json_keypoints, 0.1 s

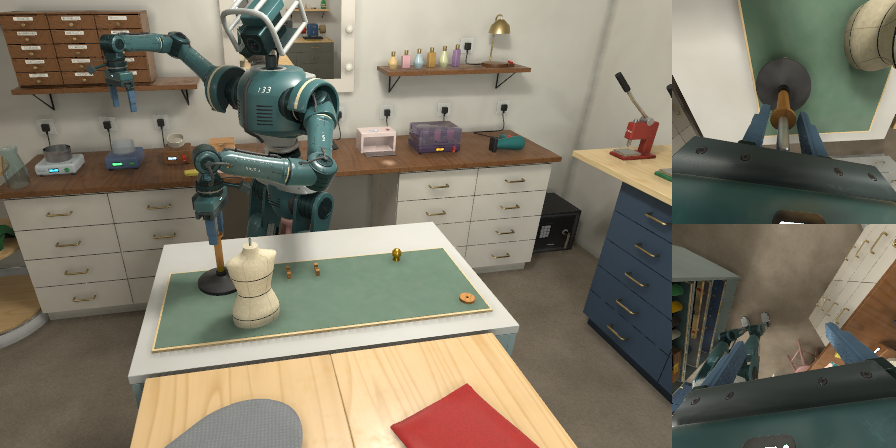R 343 -439 346, 0 0 -100, 0 -100 0, 110. L 532 298 153, 0 0 -100, 83 56 0, 39. Base. Camera 1153 1212 730, -69 -57 -45, -64 77 0
{"right": {"points": [342.9, -439.2, 466.5, 342.9, -374.1, 346.5, 342.9, -504.1, 346.5]}, "left": {"points": [532.6, 297.8, 273.2, 556.5, 314.5, 153.2, 507.8, 281.7, 153.2]}, "base": [0.0, 0.0, 0.000]}

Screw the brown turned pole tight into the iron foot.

{"right": {"points": [342.9, -439.1, 466.2, 342.9, -374.1, 346.2, 342.9, -504.1, 346.2]}, "left": {"points": [532.7, 297.6, 273.2, 540.6, 303.6, 153.2, 524.0, 292.4, 153.2]}}
